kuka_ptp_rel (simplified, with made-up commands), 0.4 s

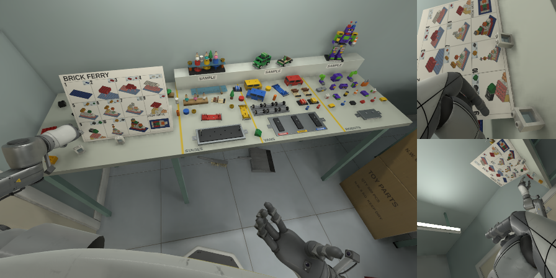R joints -43 20 -24 127 -39 63 -129, 227 -133 334, 12 28 95, 43 85 -31, 104, tips 9 -10 133, 25 112 135, 7 113 135, -11 113 131. L joints -20 70 -15 90 -15 -8 32, 486 682 78, 40 57 -72, -85 53 -5, 25, tips 14 -22 134, 16 -78 136, 6 -47 80, -10 -43 71. Torso joints 811. Base. Camera 123 16 702, 60 11 -80, 19 -98 0

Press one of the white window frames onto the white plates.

L: PTP_REL {A1 18.83, A2 15.48, A3 -25.47, A4 -0.23, A5 24.02, A6 -0.69, A7 10.80}
L: GRIP(24.3)
L: SET_index({index_x 0.1, index_y -3.0, index_z -0.3})
